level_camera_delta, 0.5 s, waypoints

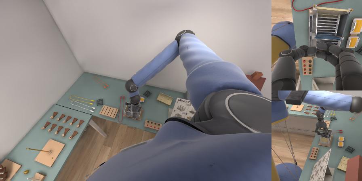R 1 831 385, 2 100 7, 28 -7 96, 0, tips 0 -11 158, 15 9 160, -15 9 160. Base. Camera 937, 0 79 61, 100 0 0

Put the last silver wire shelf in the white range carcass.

R500504500500500501500t500507495i500493497m500493497 B500501500
